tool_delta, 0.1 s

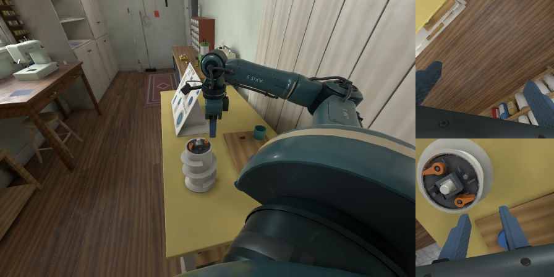R 16 325 464, -1 100 0, 1 0 100, 39. L -342 0 96, 0 100 0, -64 0 -77, 110. Base. Head -50 38. Camera 1344, 0 62 79, 100 0 0

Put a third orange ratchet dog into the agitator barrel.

R480528508500501517500 L500500500 B500500500 E501500
